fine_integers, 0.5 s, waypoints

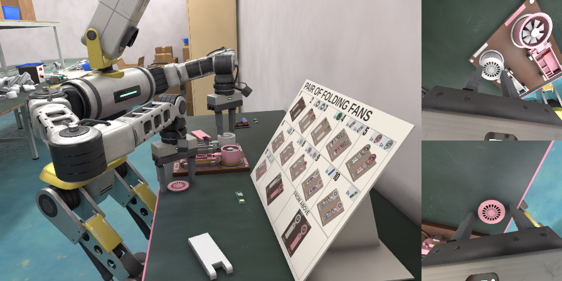R 313 -86 767, -1 0 -100, -51 -86 0, 76. L 339 188 835, 0 0 -100, -45 -89 0, 40. Base. Camera 749 -743 1155, -42 84 -33, 90 43 -5
31290,-8589,76668,30295,-8273,-101,7632,33921,18835,83463,30569,-7238,-27,3971,0,0,0

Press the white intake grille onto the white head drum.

31293,-8591,76667,30294,-8273,-100,7632,33934,18836,82000,30574,-7231,-4,3971,7,9,2
